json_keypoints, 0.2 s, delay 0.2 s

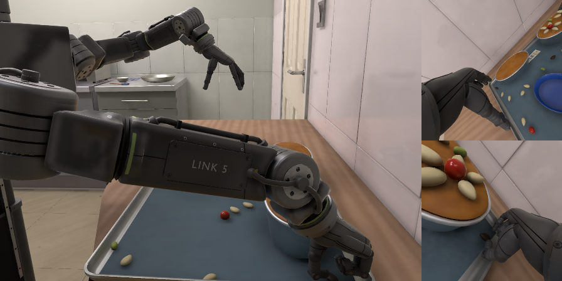R 699 -159 939, 0 0 -100, 93 38 0, 13, tips 14 21 90, 14 57 92, 5 36 62, -8 34 56, -18 33 51. L 452 345 1154, 0 0 -100, -100 0 0, 81, tips 13 10 103, 18 -89 104, 3 -90 105, -11 -90 102, -24 -88 86. Base. Camera 607 -600 1273, -19 94 -28, 98 19 -2
{"right": {"points": [699.8, -158.2, 1058.8, 684.2, -164.9, 938.8, 714.6, -152.4, 938.7], "thumb": [14.1, 21.4, 90.4], "index": [14.2, 57.4, 91.6], "middle": [5.4, 36.4, 62.3], "ring": [-8.3, 33.8, 55.6], "little": [-18.2, 32.9, 50.5]}, "left": {"points": [452.4, 345.6, 1273.8, 401.8, 345.4, 1153.9, 502.4, 345.4, 1153.7], "thumb": [12.6, 10.4, 103.3], "index": [17.7, -89.0, 104.2], "middle": [3.4, -89.5, 105.2], "ring": [-10.5, -90.1, 102.1], "little": [-23.7, -87.9, 85.7]}, "base": [0.0, 0.0, 0.000]}

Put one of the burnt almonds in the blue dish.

{"right": {"points": [699.7, -158.7, 1046.8, 684.2, -165.4, 926.8, 714.7, -152.9, 926.7], "index": [13.4, 57.2, 91.6], "middle": [5.4, 36.5, 61.7], "ring": [-8.3, 33.9, 55.6], "little": [-18.1, 32.9, 50.6]}, "left": {"points": [452.3, 345.6, 1273.8, 401.7, 345.5, 1153.9, 502.3, 345.5, 1153.7]}, "base": [-0.2, -0.1, 0.000]}
